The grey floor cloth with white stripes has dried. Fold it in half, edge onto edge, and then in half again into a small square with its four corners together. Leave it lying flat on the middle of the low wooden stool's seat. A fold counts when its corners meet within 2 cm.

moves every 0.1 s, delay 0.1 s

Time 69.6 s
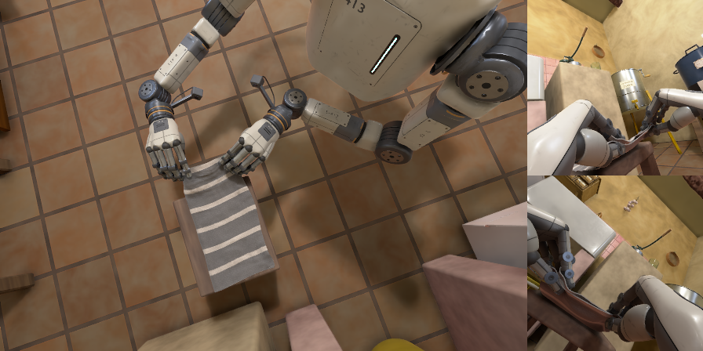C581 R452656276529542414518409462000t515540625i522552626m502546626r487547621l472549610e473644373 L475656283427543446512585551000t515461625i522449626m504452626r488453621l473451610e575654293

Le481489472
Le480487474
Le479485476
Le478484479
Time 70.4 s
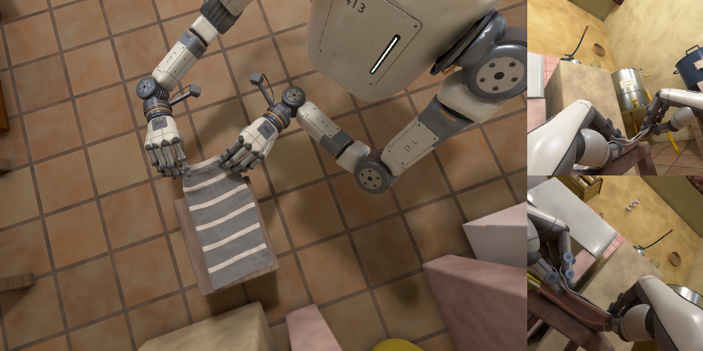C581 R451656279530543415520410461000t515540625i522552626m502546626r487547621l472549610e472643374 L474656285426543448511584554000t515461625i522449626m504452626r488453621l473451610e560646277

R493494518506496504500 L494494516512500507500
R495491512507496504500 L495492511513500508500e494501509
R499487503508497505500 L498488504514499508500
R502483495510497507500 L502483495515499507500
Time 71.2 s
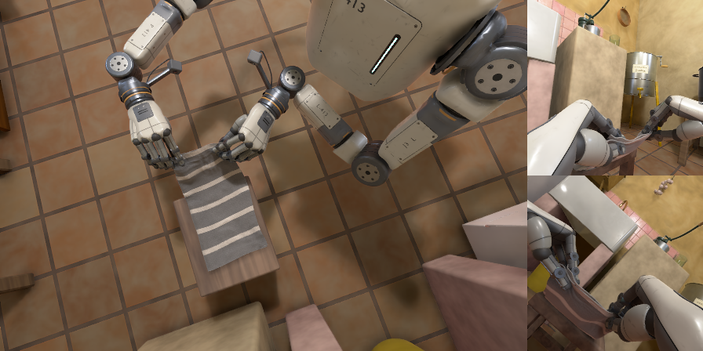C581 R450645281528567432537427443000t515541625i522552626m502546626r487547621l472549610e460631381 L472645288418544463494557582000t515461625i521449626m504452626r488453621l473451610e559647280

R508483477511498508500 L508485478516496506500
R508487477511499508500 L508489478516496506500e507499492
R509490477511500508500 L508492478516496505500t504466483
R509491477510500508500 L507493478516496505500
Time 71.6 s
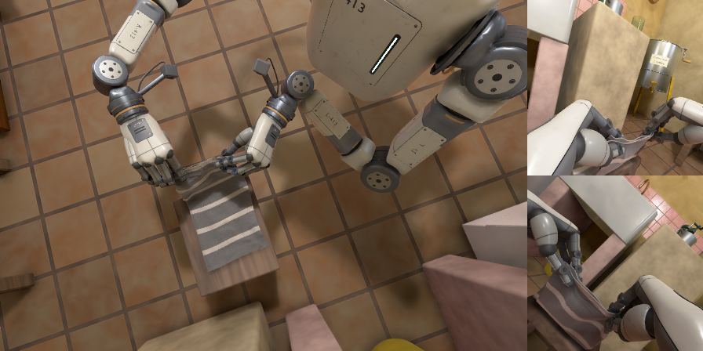C581 R454638271521582446547443433000t515541625i522553626m502547626r487547621l472549610e451622374 L476638278416544470485534593000t515461625i521449626m504452626r488453621l473451610e563647276

R509493477510500508500 L507495479516496505500
R509496478510500509500 L508497480516495504500
R509498479510500509500 L507499481516495504500
R509500479510500509500 L506501481516495504500
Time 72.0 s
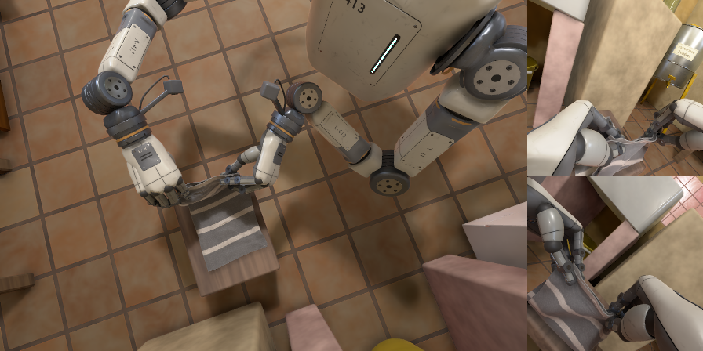C581 R457636262510591460554461425000t515541625i522553626m502547626r487547621l472549610e446617361 L479636269414545476478509597000t515461625i521449626m504452626r488453621l473451610e567647275

R508502480510501510500 L506503481515496503500e506500497
R508504481510501510500t504532484 L507505482516496502500e506499497
R508506481510501510500 L507506482517495502500e505500499
R508508481510500511500 L506508483517495502500
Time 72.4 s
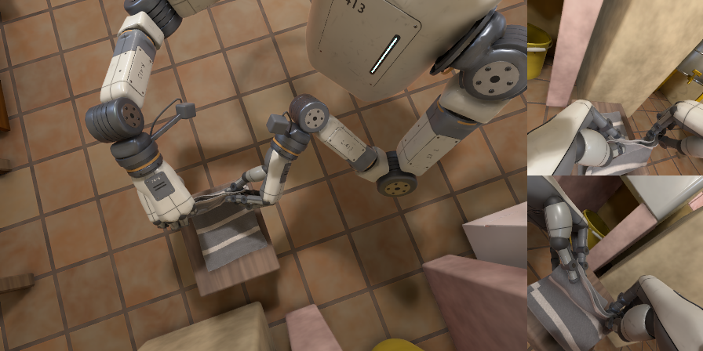C581 R460637253494597477558485420000t515541625i522553626m502547626r487547621l472549610e446612343 L482638260413547483471481594000t515461625i521449626m504452626r488453621l473451610e570647275

R508509481509501511500 L506510483517495501500
R508511482509501511500 L505511484516495500500
R507511486508501509500 L504510487514496500500
R505508490506501507500 L503508491510497500500
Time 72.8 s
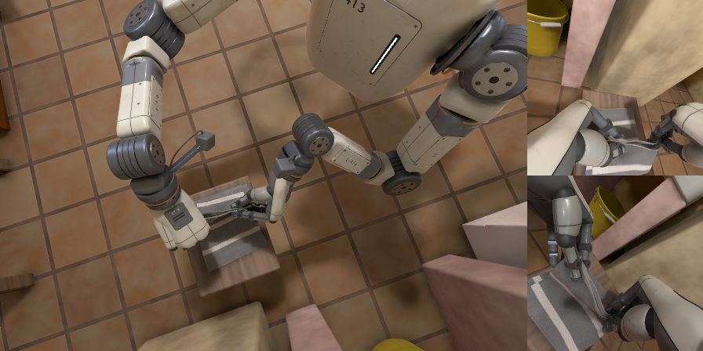C581 R463641246479597490558504418000t515541625i522553626m502547626r487547621l472549610e449609333 L484641254414549488465460585000t515461625i521449626m504452626r488453621l473451610e571648275

R503505494503500505500 L502505495506498500500
L501502498
hold
hold
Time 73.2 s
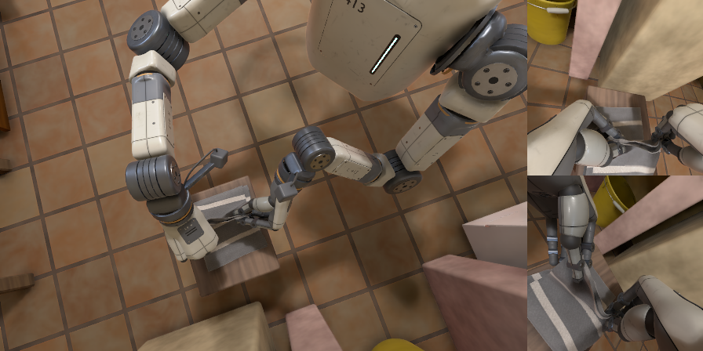C581 R464644243472596496557513419000t515541625i522553626m502547626r487547621l472549610e451608327 L485644251414550490463452579000t515461625i521449626m504452626r488453621l473451610e571648276

R501500497501500501500 L501501498503500500500
R502500495502500502500 L502501495507499500500
R503501492504500504500 L503501493511497500500e497496492
R504502489505500505500 L503501491515496500500e497492485
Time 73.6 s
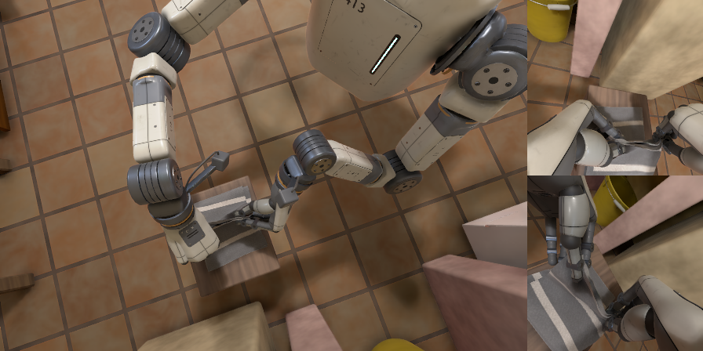C581 R464644242470595497556515419000t515542625i522553626m502547626r487547621l472549610e452607325 L485644251414550492463448577000t515461625i521449626m504452626r488453621l473451610e571648276

R505502488505500505500 L504502490516496500500e498491484
R504503488505501506500 L504503490516496500500e499492487
R505505488505501506500 L504505489517495500500e498495491
R505507489505500506500 L504506489517495500500e499495491
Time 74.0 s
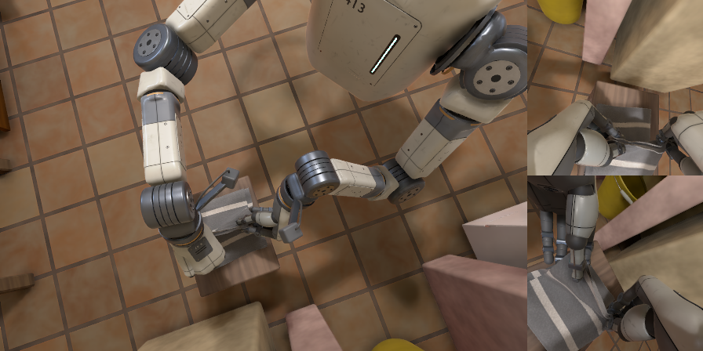C581 R466645238463593505554526420000t515542625i522553626m502547626r487547621l472549610e457604317 L487645247414552499458432560000t515461625i521449626m504452626r488453621l473451610e570645270

R504509490505500506500 L504508490517496500500e501494491
R504510489505500506500 L504509490516496500500e501495494
R504511490504500505500 L503510490515496500500e499498498
R504512491504500505500 L503511491514496500500
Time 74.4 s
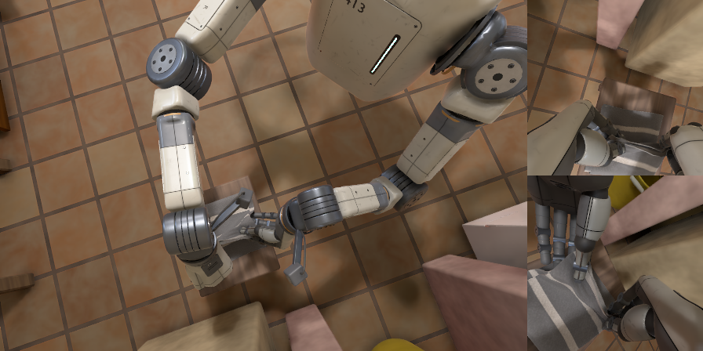C581 R467649233454588513551538423000t515542625i522553626m502547626r487547621l472549610e466602308 L489649242414551507455418535000t515461625i521449626m504452626r488453621l473451610e570643267

R504512491504500505500 L503510492512497500500
R504512491503500504500 L503509492510497500500
R503511492502500503500 L503508493509497500500
R502509494502500502500e514494490 L503507494507498500500
